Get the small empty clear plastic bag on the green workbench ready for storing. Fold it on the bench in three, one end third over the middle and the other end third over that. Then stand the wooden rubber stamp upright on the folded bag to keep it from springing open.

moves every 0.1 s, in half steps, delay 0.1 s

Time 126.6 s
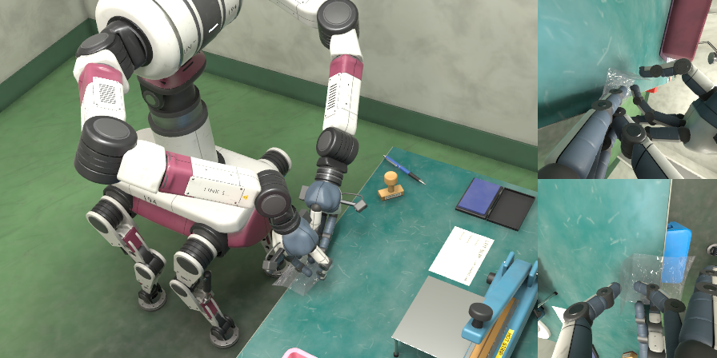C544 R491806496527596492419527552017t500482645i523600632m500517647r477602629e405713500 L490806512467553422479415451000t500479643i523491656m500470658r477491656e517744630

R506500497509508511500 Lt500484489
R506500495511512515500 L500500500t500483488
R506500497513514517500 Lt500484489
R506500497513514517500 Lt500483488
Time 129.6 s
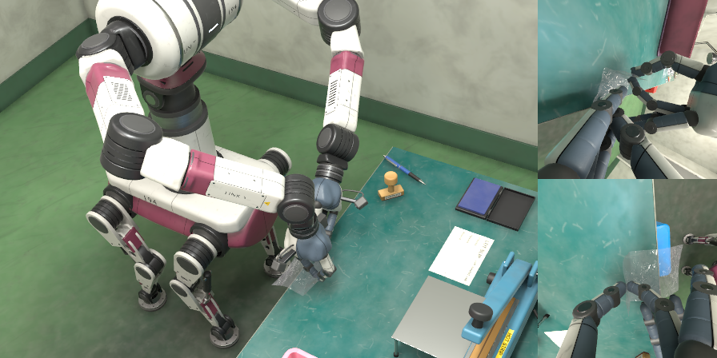C544 R493806496510599503424505565000t500490646i523592638m500506648r477592638e416715503 L490803512467553422479415451000t500476641i523491656m500464658r477491656e517741630

Ri500501499r500504497 Lt500488488
Ri500498501 L500500500t500486486m500517500
Rt500508497i500496502m500488495 Lt500485487m500514500
Ri500497502r500504497 Lt500485487
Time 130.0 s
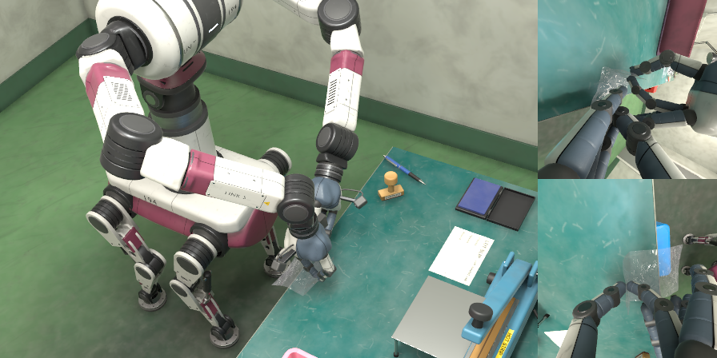C544 R493806496510599503424505565000t500490646i523590639m500506649r477589640e416715503 L490803512467553422479415451000t500478642i523491656m500466658r477490656e517741630

Ri500498501 Lt500484486r500501499
Lt500488489m500513500
Rr500504497
Lt500485487m500512500r500502500
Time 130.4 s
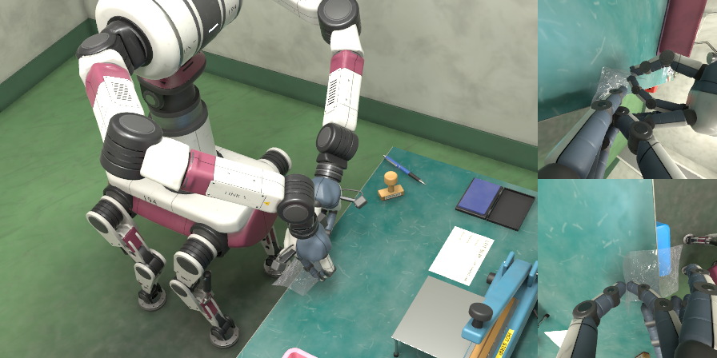C544 R493806496510599503424505565000t500490646i523585641m500506648r477589640e416715503 L490803512467553422479415451000t500479641i523491656m500466658r477491655e517741630

Ri500501499 Lt500488490m500512499r500503499
Lt500489490m500511499r500501500
Lm500512498
Lt500490491m500512498r500501500
Lt500490491m500512499r500499500
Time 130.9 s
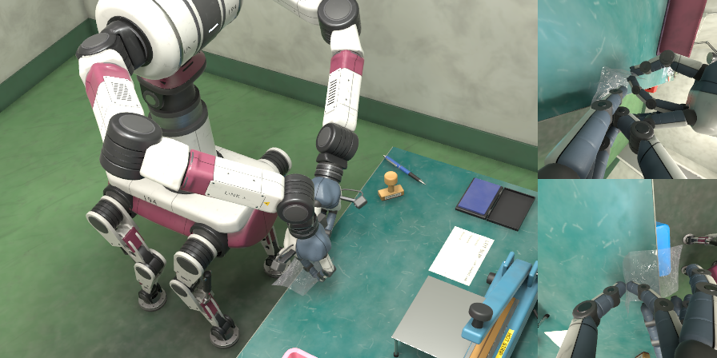C544 R493806496510599503424505565000t500490646i523586641m500506648r477590639e416715503 L490803512467553422479415451000t500477640i523491656m500467657r477491655e517741630

Lt500490490m500512499
Lt500492492m500514499
Lt500491490m500512500
Rt500507497 Lt500491490m500514499
Lt500491490m500511500
hold
Lm500511500
Lt500492491m500511500
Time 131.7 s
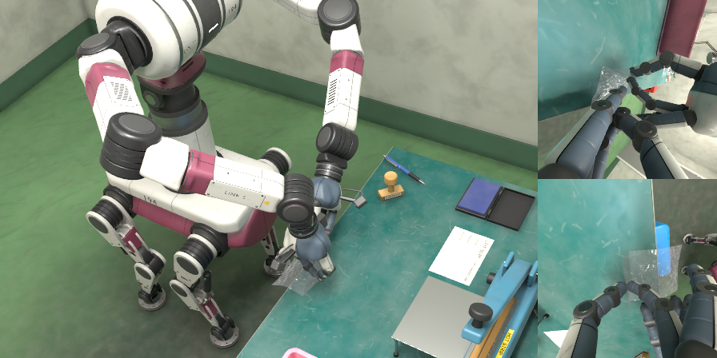C544 R493806496510599504424505565000t500491646i523586640m500507649r477590639e416715503 L490802512467553422479415451000t500478638i523491656m500468657r477491655e517741630

Lt500490491m500510500
Lt500491492
Lt500489490m500510499
L502500502t500491492
L506500504t500489491
L511498509t500491493m500509499
L515496513t500490492m500510499e513498515
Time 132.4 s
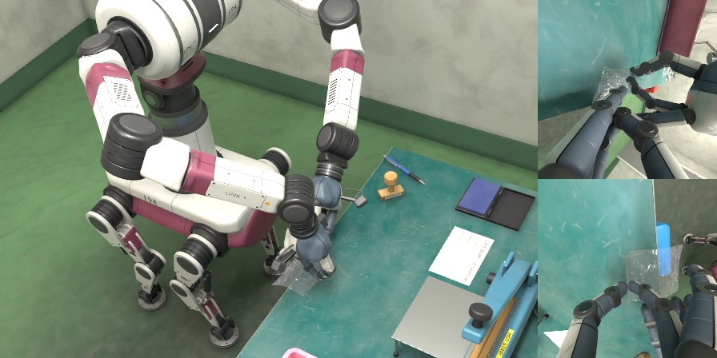C544 R493806496510599503424505565000t500492645i523586640m500508649r477590639e416715503 L491803512467553422479415451000t500478638i523491656m500469657r477490655e518741631

L515496515t500492493m500511498e513498515
L509498511t500490492e509500513
L505498506t500492493m500510499e505500506
Lt500491492e504500502
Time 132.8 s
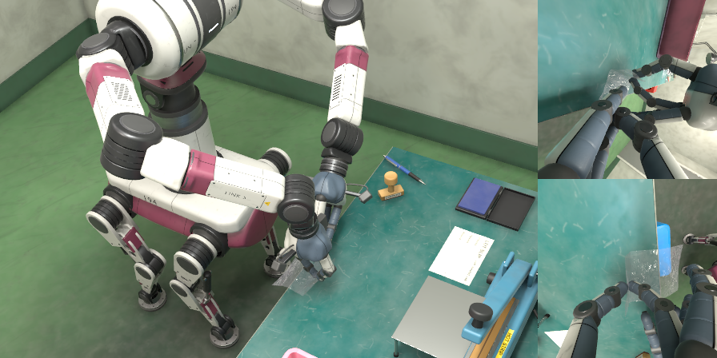C544 R493806496510599503424505565000t500492645i523586640m500507649r477590639e416715503 L493802515467553422479415451000t500477637i523491656m500469656r477490655e520740633

Lt500491491m500509500
Lt500493493
R500500500 Lt500493493m500510500
Lt500491492
